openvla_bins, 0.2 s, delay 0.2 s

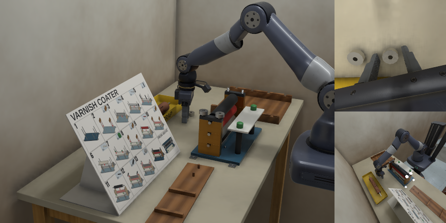R 72 24 1830, -3 93 37, -17 36 -92, 46. Base. Camera 705, 2 -93 -37

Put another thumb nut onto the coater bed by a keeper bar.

128 128 128 128 128 128 18 128 128 128
